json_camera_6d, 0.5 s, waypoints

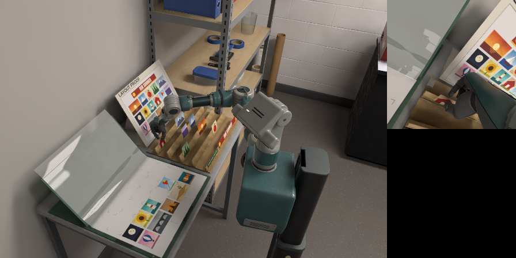R -162 42 1601, 14 82 55, -84 -19 51, 6, tips 15 32 124, 16 62 125, 7 44 74, -10 40 66, -22 39 59. Base. Camera 1084, 3 -78 -62
{"arm": {"position": [-0.162, 0.042, 1.601], "rotation": [-0.525, 0.535, -0.662, -0.839, -0.195, 0.508], "gripper": 0.006, "thumb": [0.015, 0.032, 0.124], "index": [0.016, 0.062, 0.125], "middle": [0.007, 0.044, 0.074], "ring": [-0.010, 0.040, 0.066], "little": [-0.022, 0.039, 0.059]}, "base": [0.000, 0.000, 0.000]}

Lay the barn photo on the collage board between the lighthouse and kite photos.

{"arm": {"position": [-0.162, 0.042, 1.601], "rotation": [-0.526, 0.535, -0.661, -0.839, -0.197, 0.507], "gripper": 0.000, "thumb": [0.015, 0.037, 0.124], "index": [0.016, 0.053, 0.125], "middle": [0.007, 0.044, 0.075], "ring": [-0.010, 0.040, 0.065], "little": [-0.021, 0.039, 0.059]}, "base": [0.000, 0.000, 0.000]}
